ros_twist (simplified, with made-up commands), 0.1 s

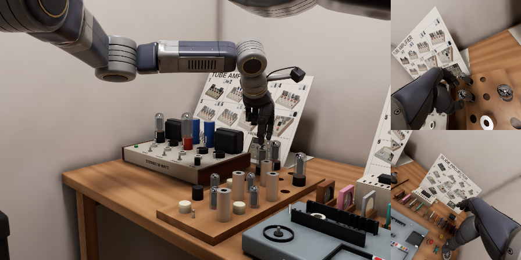R 481 -313 332, 0 0 -100, 100 0 0, 96, tips 15 -12 123, 21 106 124, 4 106 125, -13 107 122, -28 104 102. L 641 148 120, 0 0 -100, -93 -37 0, 38, tips 15 -20 124, 23 -73 126, 6 -73 126, -10 -41 66, -21 -39 60. Base. Camera -147 -355 342, 71 67 -22, 69 -73 0

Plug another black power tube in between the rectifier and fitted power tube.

right_twist: {linear: {x: 0.000, y: 0.000, z: 0.000}, angular: {x: 0.00, y: 0.00, z: 0.00}}
right_gripper: {position: 0.096}
right_thumb: {thumb_x: 0.000, thumb_y: 0.000, thumb_z: 0.000}
right_index: {index_x: 0.000, index_y: 0.000, index_z: 0.000}
right_middle: {middle_x: 0.000, middle_y: 0.000, middle_z: 0.000}
right_ring: {ring_x: 0.000, ring_y: 0.000, ring_z: 0.000}
right_little: {little_x: 0.000, little_y: 0.000, little_z: 0.000}
left_twist: {linear: {x: 0.000, y: 0.014, z: -0.089}, angular: {x: 0.00, y: 0.00, z: 0.00}}
left_gripper: {position: 0.038}
left_thumb: {thumb_x: 0.000, thumb_y: 0.000, thumb_z: 0.000}
left_index: {index_x: 0.000, index_y: 0.000, index_z: 0.000}
left_middle: {middle_x: 0.000, middle_y: 0.000, middle_z: 0.000}
left_ring: {ring_x: 0.000, ring_y: 0.000, ring_z: 0.000}
left_little: {little_x: 0.000, little_y: 0.000, little_z: 0.000}
cmd_vel: {linear: {x: 0.000, y: 0.000}, angular: {z: 0.00}}
